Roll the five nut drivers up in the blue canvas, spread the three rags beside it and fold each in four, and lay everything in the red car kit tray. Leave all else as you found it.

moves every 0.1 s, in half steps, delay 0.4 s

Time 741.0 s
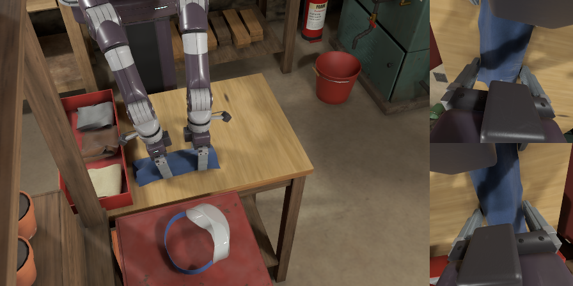C548 R452771466518598499524495403088e415674517 L478771474494600493476505597091e477667529

L499496502498500499497
R499498502500500500497
L500498503500500500497
R499498502500500500497
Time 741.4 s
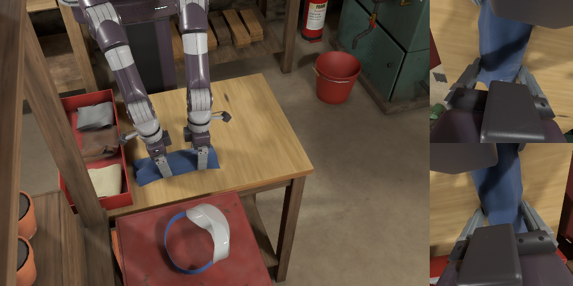C548 R452771466518598499524495403082e416673517 L478772475494600494476505597085e477667529

L500498503500500500497
R499498504500500500497
L497498503500500500497
R499498504498500499497
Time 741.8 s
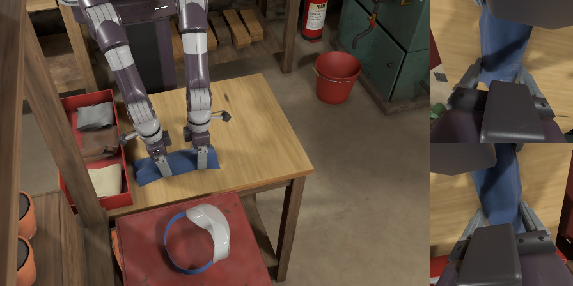C548 R452771466518598499524495403076e416673517 L478772475495600493476505597079e477666529

R499498502 L499498502500500500497
R499498502500500500500
hold
hold
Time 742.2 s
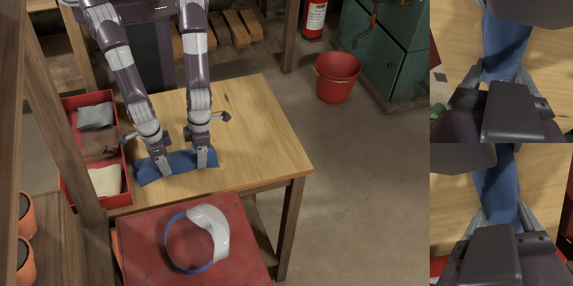C548 R452771466518598499524495403070e416673517 L478772475495600493476505597073e477666529

hold
R499498502500500500497 L500498503500500500497
R499498502500500500508 L500498503500500500496
R499498504500500500497
hold
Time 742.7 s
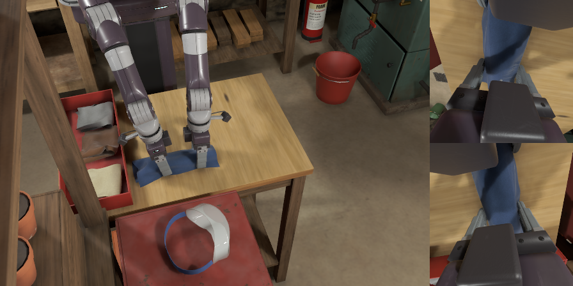C548 R452771466518598499524495403070e416673517 L478772475495600493476505597070e477666529

hold
hold
hold
hold
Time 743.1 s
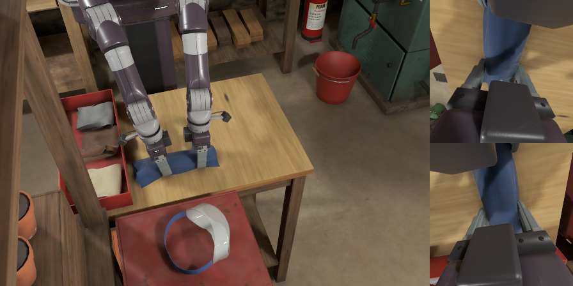C548 R452771466518598499524495403063e416673517 L478772475494600493476505597066e477667529

R499498502500500500503
hold
hold
R497496503500500500497
hold
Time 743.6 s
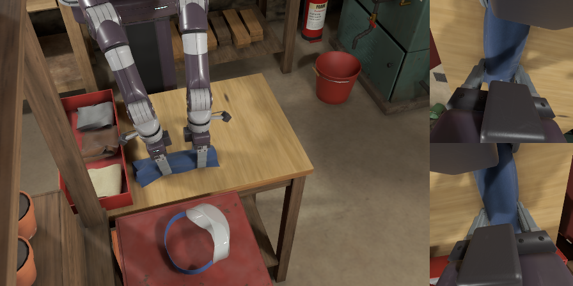C548 R452771466518598499524495403064e416673517 L478772475494600493476505597066e477666529

R500498503
R500498503
hold
hold
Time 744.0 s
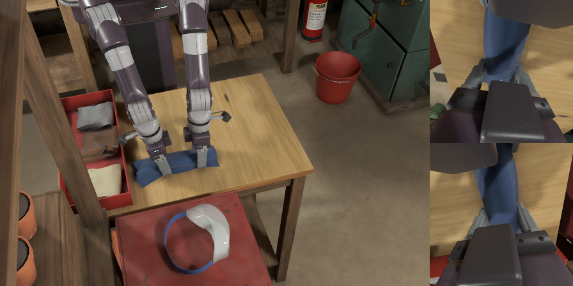C548 R452771466518598500524495403064e416673517 L478772475494600493476505597066e477666529

R499498502498500499503
hold
R499498502500500500497
hold
hold
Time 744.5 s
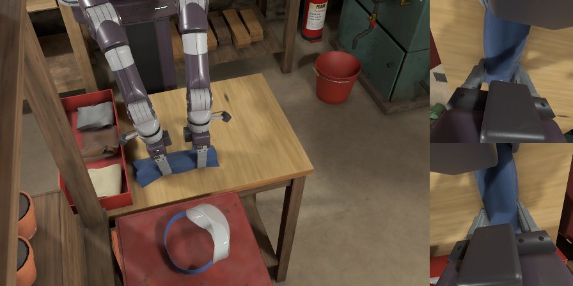C548 R452771466518598500524495403064e416673517 L478772475494600493476505597066e477666529

hold
hold
hold
R499498504500500500503
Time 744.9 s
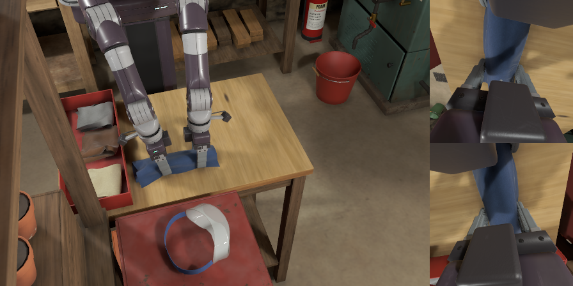C548 R452771466518598499524495403064e415673517 L478772475494600493476505597066e477666529

hold
hold
R499496502500500500497
hold
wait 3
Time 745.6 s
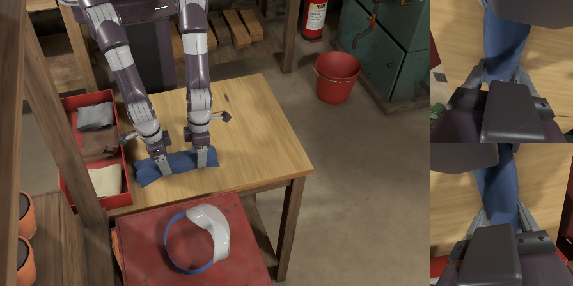C548 R452771467518598500524495403067e416673517 L478772475494600494476505597066e477666529

hold
R500498503500500500503
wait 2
R497498503497500500497
hold
R499498502500500500500
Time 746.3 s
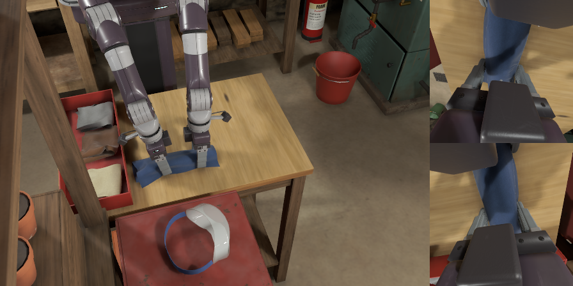C548 R452771466518598500524495403067e416673517 L478772475494600493476505597066e477666529

hold
hold
hold
R500498503500500500503
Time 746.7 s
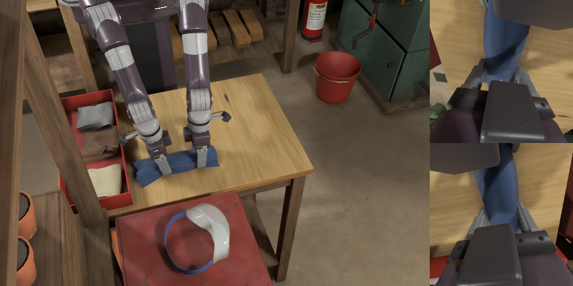C548 R452771466518598499524494403064e416673517 L478772475494600494476505597066e477666529

hold
R497498503500500500497
hold
hold
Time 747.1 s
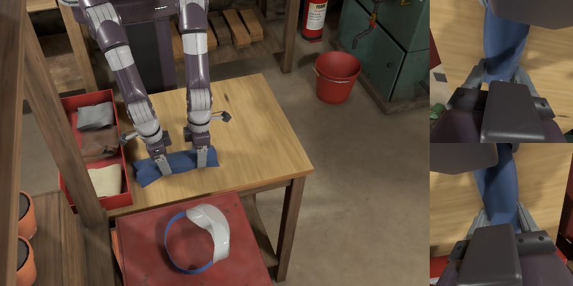C548 R452771466518598499524495403064e416673517 L478772475494600493476505597066e477666529

hold
hold
R500498503500500500497 L497498503500500500497
R500498503500500500496 L497498503500500500496
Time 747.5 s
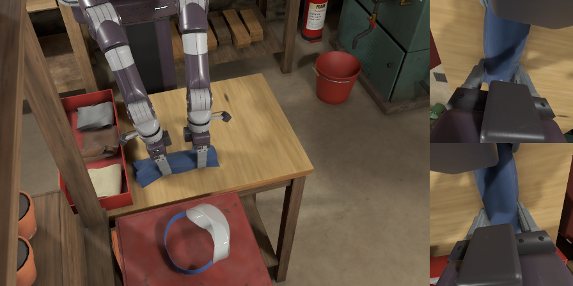C548 R452771466518598499524495403064e416673517 L478772475494600493476505597066e477666529

hold
hold
R499498502498500499497 L500496503500500500497
R499498502498500499509
R499498502500500500500 L500498503
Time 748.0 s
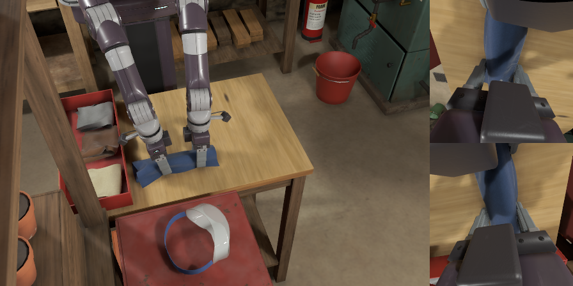C548 R452771466518598500524495403060e416673517 L478772475494600494476505597062e477666529

hold
hold
hold
hold
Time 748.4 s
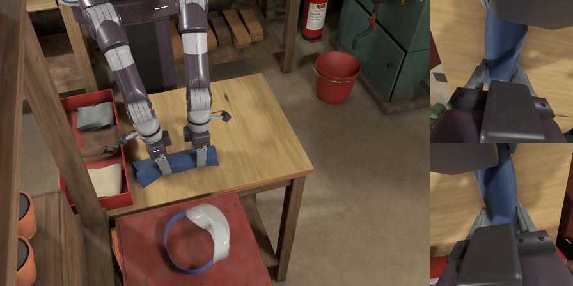C548 R452771466518598499524495403059e416673517 L478772475494600494476505597059e477666529

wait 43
R499498504500500500497 L499498502500500500497
R497498503500500500496 L499498502500500500496
hold
hold
hold
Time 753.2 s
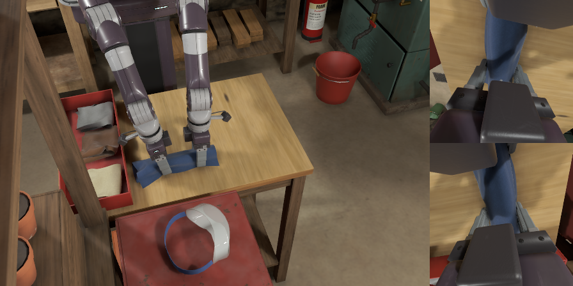C548 R452771466518598499524495403059e416673517 L478772475494600494476505597059e477666529

hold
R500496503500500500497 L500498503498500499497
R500496503500500500496 L500498503498500499508
L499498504500500500497
R499498502
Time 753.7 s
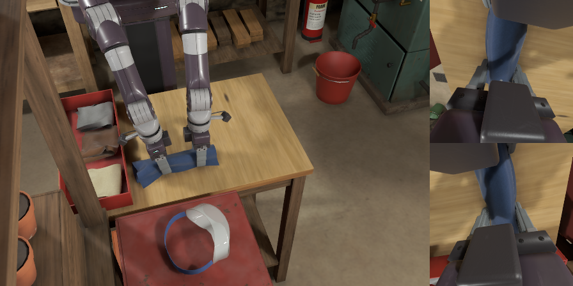C548 R452771466518598500524495403056e415673517 L478772475494600494476505597055e477667529

L499498502500500500497
R499498502498502499497
R499496502498502499508 L500496503500500500497
R499496502
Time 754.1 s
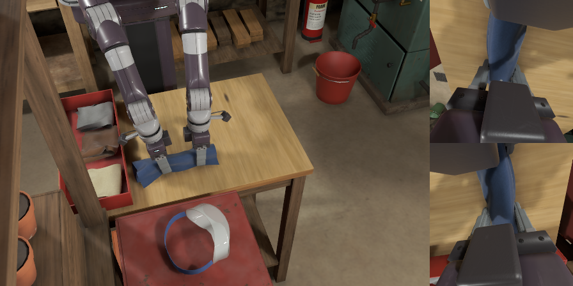C548 R452771467518598500525495403053e416673517 L478772475495600493476505597050e477666529

L499498504
hold
hold
hold
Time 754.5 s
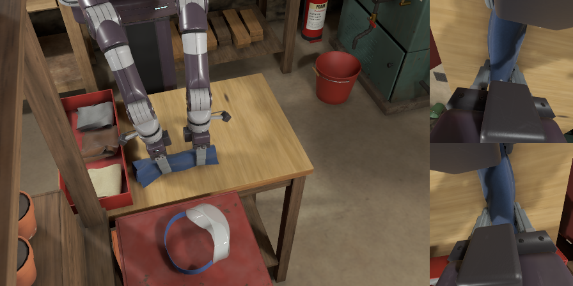C548 R452771467518598499524495403052e415673517 L478772475495600493476505597046e477666529

R504496508 L504498508500500500497
R508496515 L508498515
R512496520 L512496523
R512498523500500500508 L514496527
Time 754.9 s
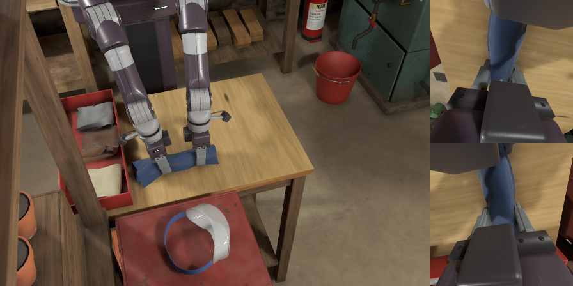C548 R452771467518598499524495403053e415673517 L478772475495600493476505597046e477666529

R513496524 L515498526
R515498526 L516498527
R516498527 L518498528
R517496530 L520496530
